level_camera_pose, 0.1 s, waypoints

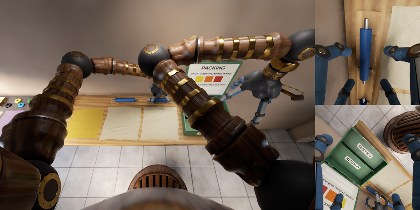R 397 471 323, 0 100 0, -100 0 0, 195, tips 0 -110 179, 109 0 179, 0 109 179, -109 0 179. L 18 782 599, 0 99 16, 74 11 -66, 103, tips 0 63 179, 60 0 179, 0 -60 179, -60 0 179. Base. Head 0 56. Camera 873, 0 83 55, 100 0 0
R599618331500600500400500500195t500500500i500500500m500500500r500500500 L505695400500599516574511434103t500500500i500500500m500500500r500500500 B500500500 E500500

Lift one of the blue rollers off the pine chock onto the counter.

L505698402500599517571512430093t500493500i495500500m500505500r505500500 E502499
